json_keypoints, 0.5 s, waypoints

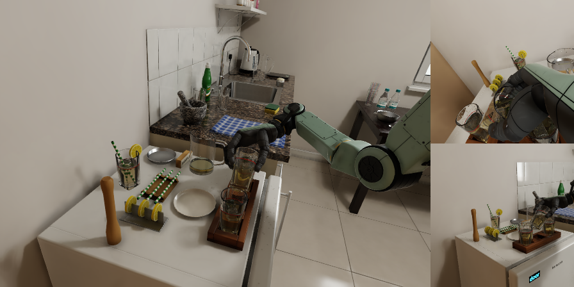R 475 -175 152, -1 86 -51, 100 1 0, 55, tips 18 16 149, 28 90 150, 5 91 150, -17 82 146. Camera 407 459 527, 22 -87 -45, -95 -29 9
{"arm": {"points": [476.4, -278.5, 213.9, 437.5, -175.9, 152.3, 512.7, -174.9, 152.5], "thumb": [18.3, 16.0, 148.8], "index": [27.6, 89.6, 150.4], "middle": [5.0, 90.9, 150.2], "ring": [-16.8, 82.4, 145.7]}}

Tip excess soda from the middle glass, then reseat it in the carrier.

{"arm": {"points": [476.1, -278.8, 214.8, 444.9, -176.0, 153.4, 504.8, -175.2, 153.5], "thumb": [20.3, 38.1, 145.9], "index": [27.8, 77.2, 147.5], "middle": [5.3, 82.9, 148.3], "ring": [-16.5, 81.3, 145.6]}}
